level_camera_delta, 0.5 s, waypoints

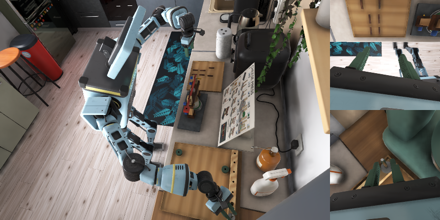R 117 1047 140, 48 70 -52, -73 -1 -68, 26. L 9 873 1057, 0 100 0, -45 0 -90, 70. Base. Camera 2028, -14 81 57, 99 17 0

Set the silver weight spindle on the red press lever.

R500500500500500500474 L500500500500500500500
